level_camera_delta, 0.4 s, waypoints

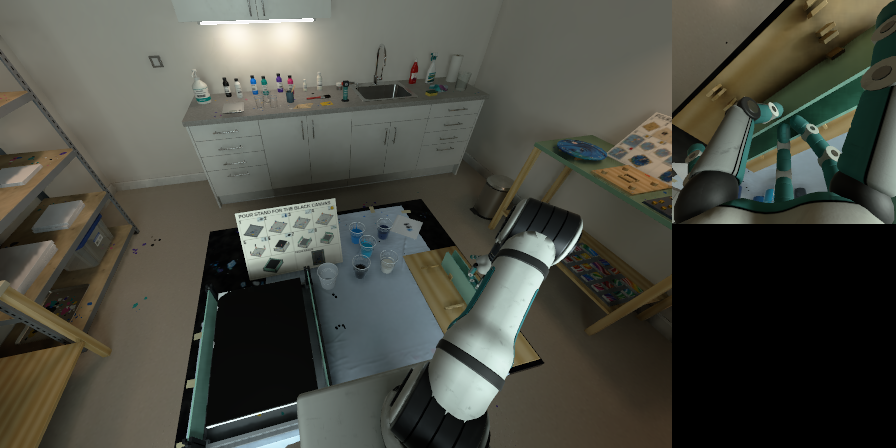R 555 854 550, 0 100 0, -97 0 -23, 15, tips 0 -16 146, 113 -36 129, 10 12 147, -10 13 146, -112 -37 129. Base. Camera 962, 0 70 72, 100 0 0

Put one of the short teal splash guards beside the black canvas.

R501506500500500500493t500504500i499500501m496496500r503497500l500500500 B500500500
